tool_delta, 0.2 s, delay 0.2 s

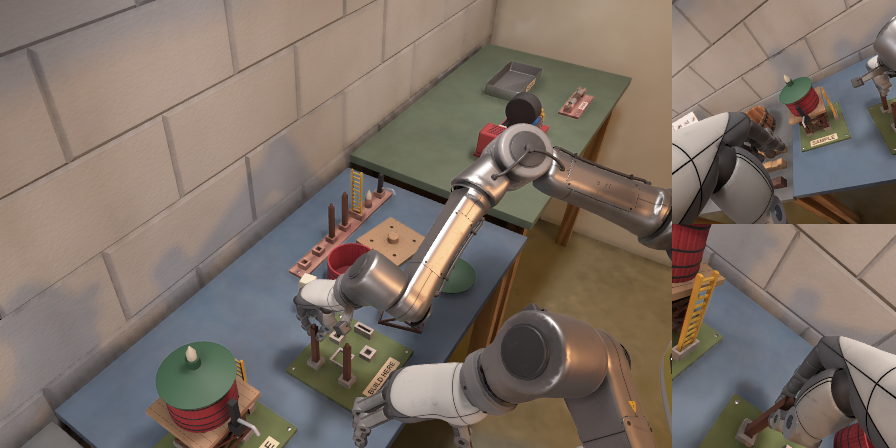R -46 859 702, -3 100 3, -82 -4 57, 0, tips 17 41 134, 17 61 135, 7 49 68, -11 47 60. L 93 639 369, 0 100 0, 97 0 -24, 104, tips 9 10 133, 25 -112 135, 6 -113 135, -11 -113 131. Base. Camera 969, 0 64 77, 100 1 0

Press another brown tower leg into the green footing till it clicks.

R499499510t505536481i507464480m500499500r500500500 L500500500
